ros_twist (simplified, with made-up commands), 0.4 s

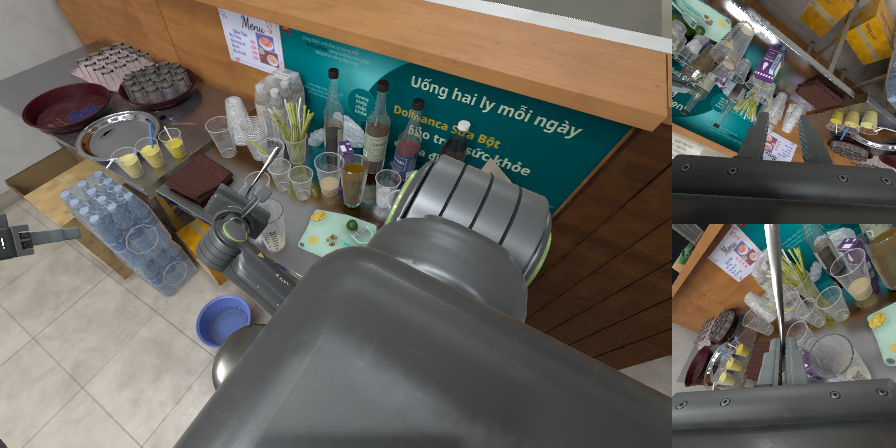R 504 -356 310, 53 -76 -38, -77 -24 -60, 4. L 680 -72 354, 7 -74 -67, 86 39 -34, 32. Camera 96 -63 817, 31 -51 -80, -85 -53 0

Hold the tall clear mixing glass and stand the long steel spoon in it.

right_twist: {linear: {x: 0.090, y: 0.064, z: 0.042}, angular: {x: -0.51, y: 0.06, z: 0.51}}
right_gripper: {position: 0.000}
left_twist: {linear: {x: -0.019, y: -0.117, z: 0.101}, angular: {x: -0.34, y: -0.28, z: -0.30}}
left_gripper: {position: 0.032}
